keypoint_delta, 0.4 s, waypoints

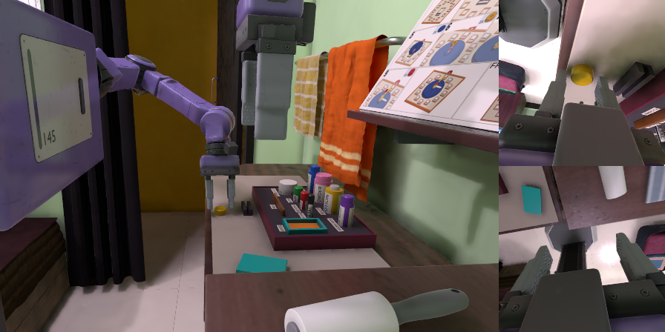R 14 35 337, 0 100 0, 14 0 -99, 94. L -61 295 749, 8 94 -33, 97 0 23, 43. Base. Camera 333, 1 25 97, 100 -4 0

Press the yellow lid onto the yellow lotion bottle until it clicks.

R500500500 L500507500 B500500500
